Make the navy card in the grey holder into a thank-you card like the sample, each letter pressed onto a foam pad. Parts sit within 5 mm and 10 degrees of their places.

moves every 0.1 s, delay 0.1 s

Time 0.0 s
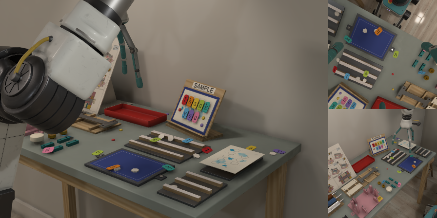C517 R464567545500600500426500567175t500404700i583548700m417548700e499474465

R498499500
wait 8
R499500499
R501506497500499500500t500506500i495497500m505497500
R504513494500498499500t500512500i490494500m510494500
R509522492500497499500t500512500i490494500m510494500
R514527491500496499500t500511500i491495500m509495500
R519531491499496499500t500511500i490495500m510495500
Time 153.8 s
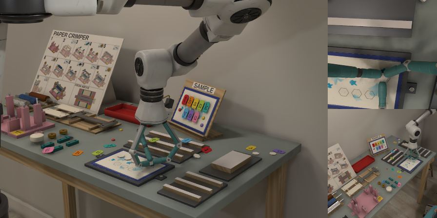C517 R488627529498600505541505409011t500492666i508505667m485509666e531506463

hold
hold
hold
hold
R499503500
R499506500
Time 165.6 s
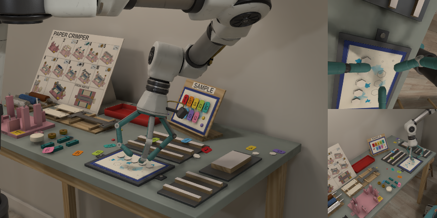C517 R480621521476596483422470444046t500470668i526515667m474514667e530508463

R544495535499519504500
R556497544499525506500
R563499551498530507500
R565501552497530508500
R557504546497526507500
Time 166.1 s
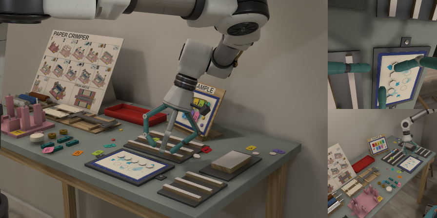C517 R497620535466593488413464466046t500470668i526515667m474514667e530513463

R545507537498520505500
R527506523
R513503512
hold
hold
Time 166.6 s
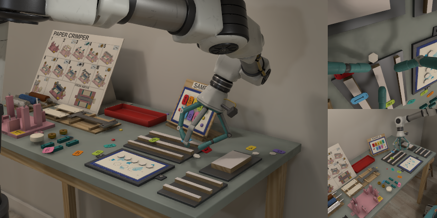C517 R514622550457590495410457490046t500470668i526515667m474514667e523523472

hold
hold
R499503498500501500500
R499508496
R499510496
R499509498
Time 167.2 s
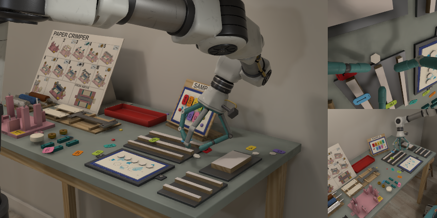C517 R514623550458590496410457491046t500470668i526515667m474514667e523524472

R498507500
R497505500
R496503497
R494501494
R492499491
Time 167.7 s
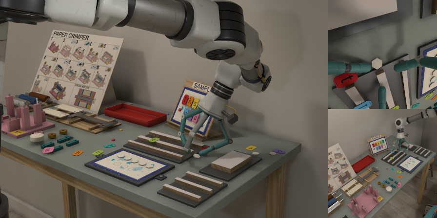C517 R514627549457590496410457491046t500470668i526515667m474514667e522526472

R491499490
R490499489
R490499489e506494491
R490499489e506494491
R490498490
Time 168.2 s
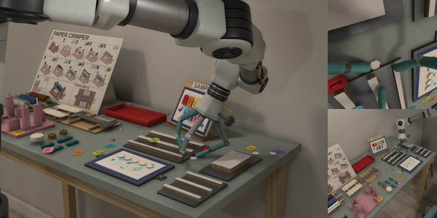C517 R511627545458590496410457491046t500471667i526515667m474514667e525524468

R490499490
R491499490
R491499490
R492499491
R494499493
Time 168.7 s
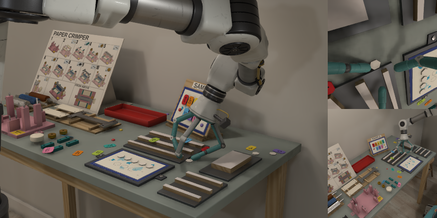C517 R508627541458590496410457491046t500471668i526515667m474514667e528522464

hold
hold
hold
hold
R496499497
R493499495
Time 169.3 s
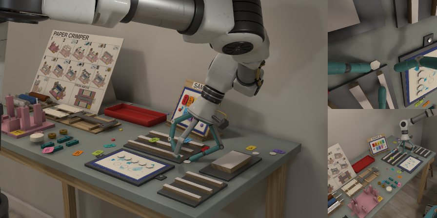C517 R507627539458590496410457491046t500471668i526515667m474514667e529521462

R491499492
R491499490
R491499489
R491498489
R490498490
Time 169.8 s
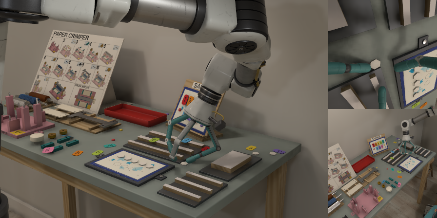C517 R504627537458590496410457491046t500471668i526515667m474514667e530520460

R491499491
R494499494
R496499496
hold
hold
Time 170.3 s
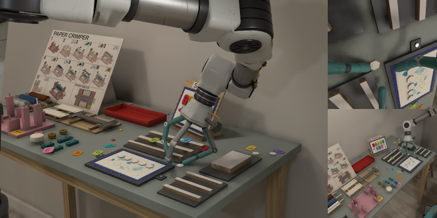C517 R502627533458590496410457491046t500470668i526515667m474514667e531519457

hold
hold
R499495501
R499491501501498500500t500503500i498499500m502499500
R500487501506489498500t500505500i493496500m507496500
R500486500512477496500t500505500i495497500m505498500
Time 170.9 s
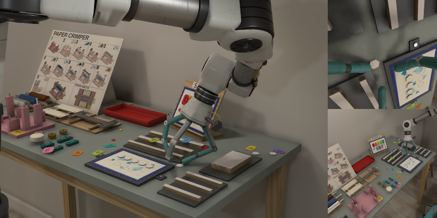C517 R502625533458590496410457490043t500472668i524514667m475514667e532519457

R500488499518463493500t500505500i496497500m504498500
R501491499522453492500t500505500i496498500m504498500
R501495499523446491500t500502499i498499499m502499499
R502497498522443491500t500504498i494497498m506497498
R502498498521441490500t500501500i499500500m501499500e503494494
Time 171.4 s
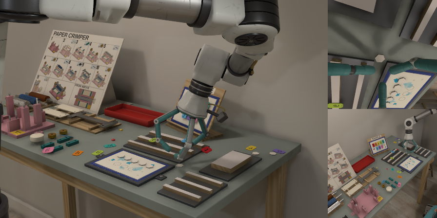C517 R503622533468595499430476433028t500479667i517510667m482510667e533516453

R502498498519440490500t500504499i497498499m503498499
R502499499517439490500t500500501i502501501m498501501
R502498499515439489500m499501501
R502499499513439489500
R502499498511439489500e500495502
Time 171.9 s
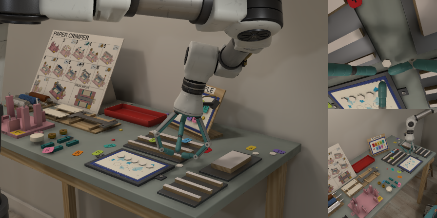C517 R505622533481598502505503400025t500481667i516510667m484510667e534513452

R502499498508439489500
R501500498506441490500
R501501499504449491500
R500502500503458492500
R499501500501473495500
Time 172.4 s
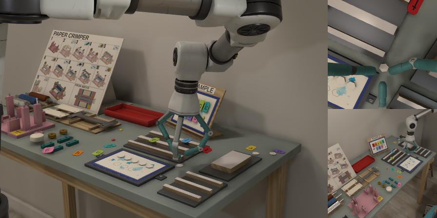C517 R507623532493600502576507435025t500481667i517510667m484510667e534511453

hold
hold
hold
hold
R499507499e500501500
R500515499
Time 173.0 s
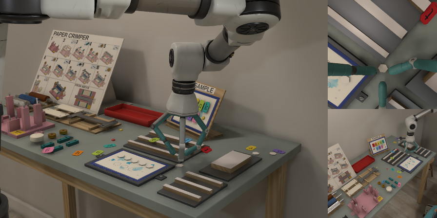C517 R508623532496600502586505450025t500481667i517510667m484510667e533511455

R500519499501500500500
R499517500
R498512500
R499508500
R499504500
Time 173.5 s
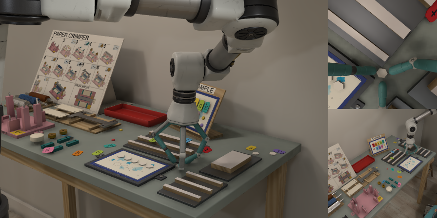C517 R508630532496600503586505450025t500481667i517510667m484510667e533514456

hold
Ri500500501
Rt500505501i496498501m504498501
hold
Rt500505500i496498500m504497500
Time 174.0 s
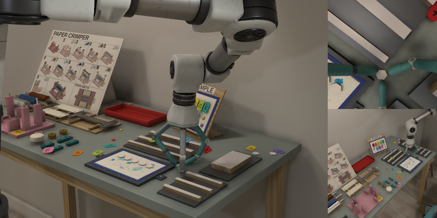C517 R508631532496600503586505450020t500484668i515509667m486509667e533514456

Rt500505500i496497500m504497500
Rt500505500i496497500m504497500
Rt500501500i500499500m501500500
Rt500502498i496498497m504498497
Rt500503497i495497497m505497497
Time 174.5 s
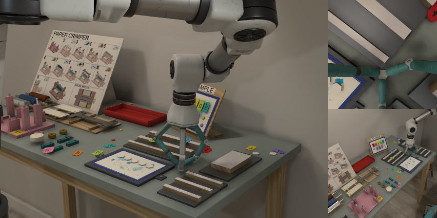C517 R508631532496600503586505450013t500489668i512507668m488507668e533514456

hold
hold
R498494499m504498498
R496488499
R483481500500497499500
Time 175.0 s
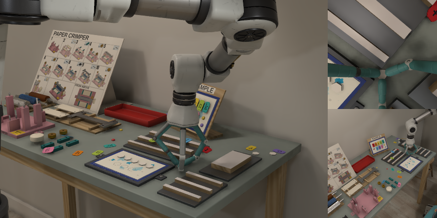C517 R508630532496600503586505450011t500489666i511506667m489506667e533514456

R467478500500494499500t500503498i495498497m505497497
R445482500500487500500
R429489499499482500500t500505497i494497496m506496496
R420495499499479500500
R419498499499479500500t500506497i492496496m508495496
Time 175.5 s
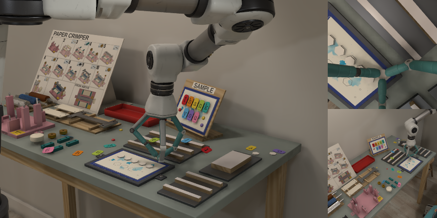C517 R490624532496600502593505463011t500489666i511506667m489506667e532510460

R428502499500482500500e482503535
R442504498500486500500e483504530
R463504498
R481502499
hold
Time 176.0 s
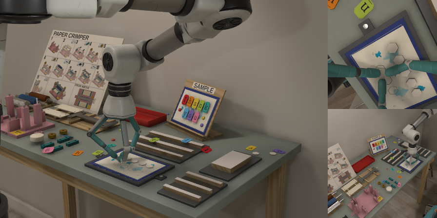C517 R466625531496600501599504483010t500490666i511506667m489506667e524511474

hold
hold
R499503500
R499506500
R499508500
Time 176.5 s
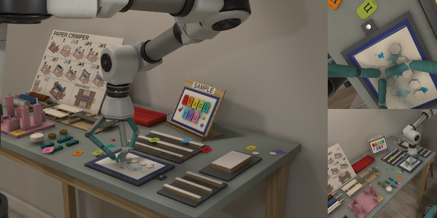C517 R466626531496600501599505484010t500490666i511506667m489506667e524512475

R499507500
R498505500
R498504499
hold
Rt500504498i494497497m507496496
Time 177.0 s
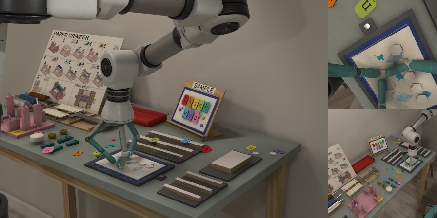C517 R465628531496600501599505484010t500490666i511506667m489506667e523514475

R499499500t500501499i498499499m502499499
Rt500499500i501500500m499500500
Rt500498500i501501500m499501500
Rt500498500i502501500m498501500
Rt500498500i502501500m498501500
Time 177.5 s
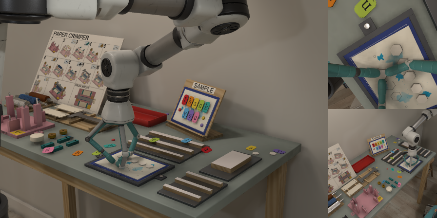C517 R466628531496600501599505484013t500488666i512506667m488506667e523514475

Rt500498500m498501500
Rt500498501
Rt500498501i501501500
R499496500
R499493500t500499501i500501501m500501501
R505484501500499500500t500496501i503502501m497502501
R516473503
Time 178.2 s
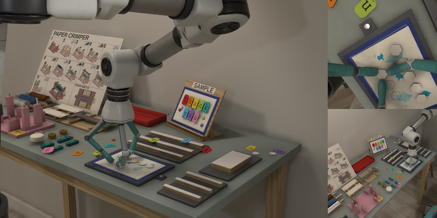C517 R466628531496600501599505484018t500485667i514508667m486507667e524513475

R535469508500497500500t500497500
R556476512500496500500m499501500
R573486516500494500500
R582494517500493500500
R585497518500493500500e509503480
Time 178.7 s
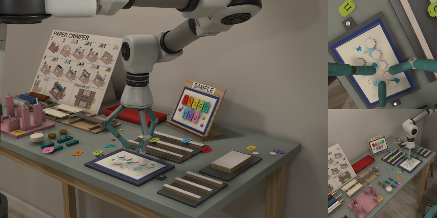C517 R481619535495600501599505488026t500481668i517510668m483510668e529508467

R585498518500493500500e506504486
R585498518500493500500
R585499518500493499500
R585498518501493499500
R585498519501493499500
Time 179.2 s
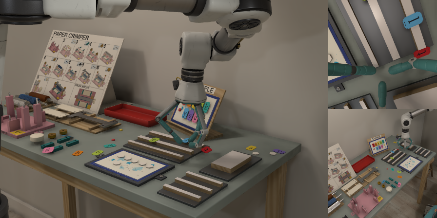C517 R517618543494600500600506498026t500481668i517510668m483510668e531510462

R582499518501494499500
R578499517500494499500
R570500515500494499500
R557501512
R544503509501496498500
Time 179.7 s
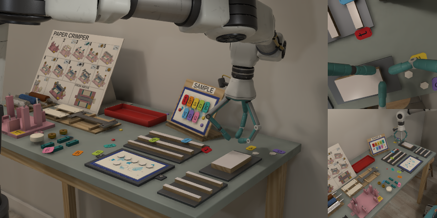C517 R550618550494600499600506507026t500481668i517510668m483510668e526518470

R531503506501497498500
R518501503
hold
hold
R499498499
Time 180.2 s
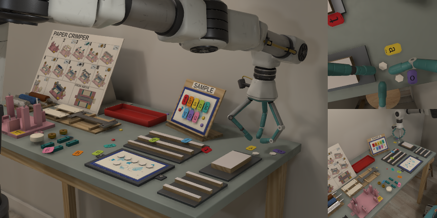C517 R564620553495600500599505511026t500481668i517510668m483510668e515525483

hold
hold
hold
hold
hold
R497498497
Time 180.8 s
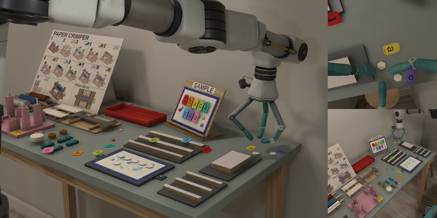C517 R564620553495600500599505511026t500481668i517510668m483510668e515525484

R498498494 B501500502
R500498489500501500500 B502500506
R503498483500502500500 B503500510
R505498476500504500500 B505500514
R506497471500504500500 B506500517
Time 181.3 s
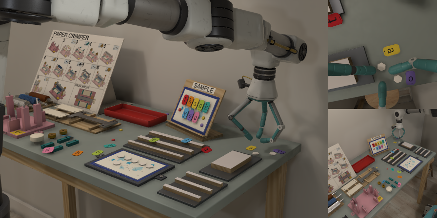C517 R564620554495600500599505511026t500481668i517510668m483510668e518524482

R508498467500505500500 B506500519
R509498463500505500500 B507500521
R509498461500505500500 B507500522
R510498461500505500500 B507500522
R509499461500506500500 B507500521
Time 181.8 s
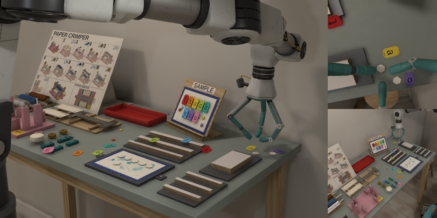C517 R563620555496600500599504512026t500481668i517510668m483510668e531519477

R509498463500506500500 B507500520
R509498467500505500500 B506500518
R508498471500504501500 B505500516
R506497476500503501500 B505500512
R504498481500503500500e506497486 B503500509
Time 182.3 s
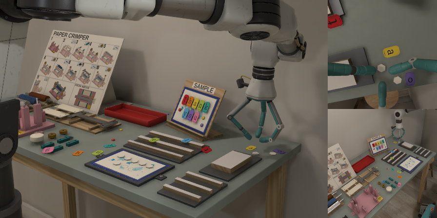C517 R563620555495600500599505512026t500481668i517510668m483510668e539516474

Re503497493 B502500505
R500498493
hold
hold
hold
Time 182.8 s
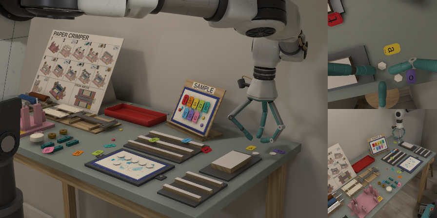C517 R564620553496600500599504511026t500481668i517510668m483510668e541515473

hold
R498505499
R498511498
R498512498
hold
hold
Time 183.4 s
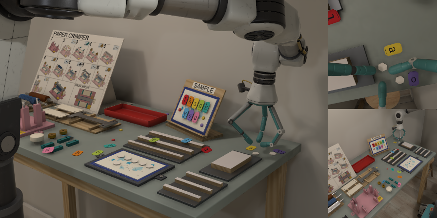C517 R564623553495600500599505511026t500481668i517510668m483510668e541516474

hold
hold
R498507500499506500500
R498514500499511500500
R498518499499511500500
R498516499
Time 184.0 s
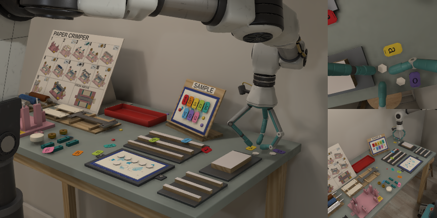C517 R564625553495600499600505506026t500481668i517510668m483510668e540518475

R499511499
R498507499
R498503500
hold
hold
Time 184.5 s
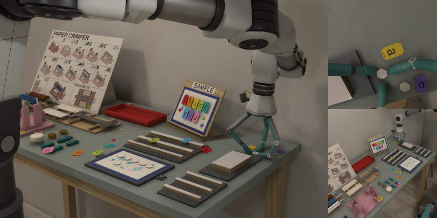C517 R564631553495600499600505500026t500481668i516510668m483510668e539521476

Rt500505500i496497500m504497500
hold
Rt500505500i496498500m504498500
Rt500505500i496498500m504498500
Rt500505500i496498500m504498500
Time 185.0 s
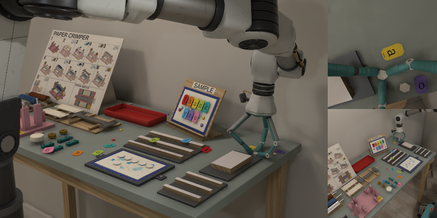C517 R563631553495600499600505500015t500486667i512507667m487507667e539521476

Rt500500499i499499499m501499499
Rt500503498i495497497m505497497
Rt500502498
hold
Rt500503498i495497497m506497497
Rt500504498i494497497
Ri493497496m507496496
Rt500505497i493496496m508496496
hold
Rt500506497i492495496m509495495
R498495499
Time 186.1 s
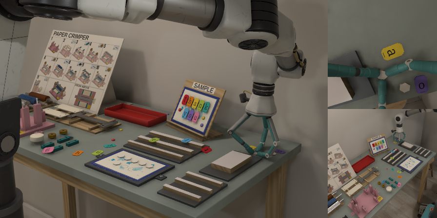C517 R563631553495600499600505500012t500488666i511506667m488506667e539521476

R496490499
R485482496
R470477492501501500500
R450479486500502500500
R434486481500503500500
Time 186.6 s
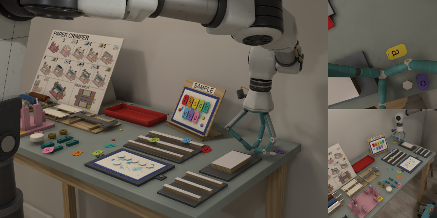C517 R560627552496600500600504500011t500489666i511505667m490506666e541518473

R423493478500504500500
R419497477500504501500e506489485
R418498477500504501500t500506497i491497496m507494496e504490490
R417498477500504501500
R417498477499504501500
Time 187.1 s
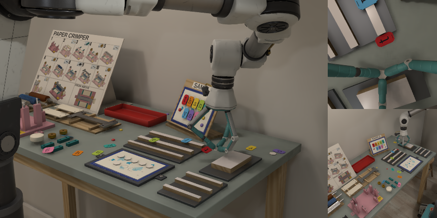C517 R531624544496600501600504495011t500489666i511505667m490506666e545511464

R417498477499504501500
R417499477499504501500
R418499477500504500500
R419499477500504500500e492503523
R422500478500504500500e489503529
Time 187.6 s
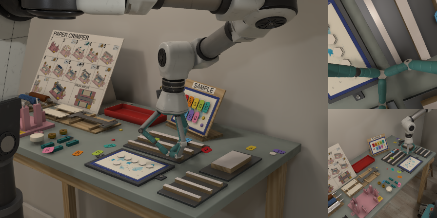C517 R498624535496600501599504489010t500489666i511505667m489506667e544510468

R432502481500504501500
R445504485
R465504490499502501500
hold
hold
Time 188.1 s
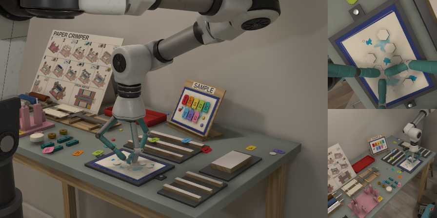C517 R472625527495600501599505485010t500489666i511505667m489506667e539512480

hold
hold
hold
R499502500i491497495m506494496
R499506499
R499508499
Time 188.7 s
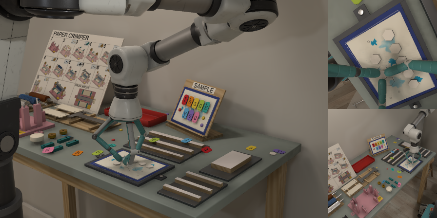C517 R471625527495600500599505484010t500489666i510505667m489506667e538513480

R499507500
R499505500
R498504500
hold
Rt500505497i494498496m505495497
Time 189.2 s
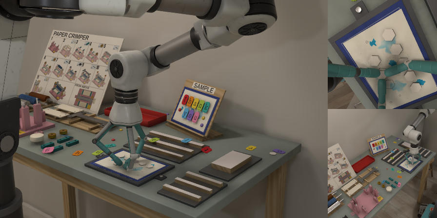C517 R471628527495600500599505484010t500489666i510505667m489506667e538515481

R499499500t500502499i498499499m502498499
R499498500t500499500i501500500m499500500
Rt500498500i501501500m499501500
Rt500497500i502501500m498501500
Ri503502500m498502500
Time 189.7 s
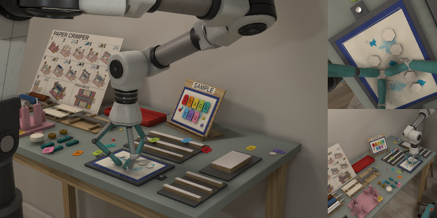C517 R471628527495600500599505484013t500487666i511506667m488506667e538515481

Rt500498501
hold
Rt500499501i500501501m500501501
R499497500
R499493500
R506487501501505499500t500495500i504502500m496502500
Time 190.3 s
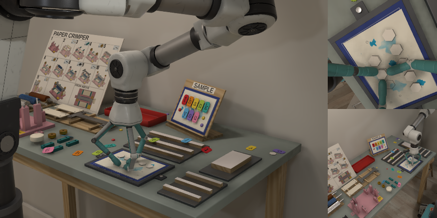C517 R471628527495600500599505484018t500485667i514508668m486508668e538515481

R520481504501514499500
R539481509500526500500
R557486513500539500500
R570492516500548500500e515494460
R576496518500553500500e512496464
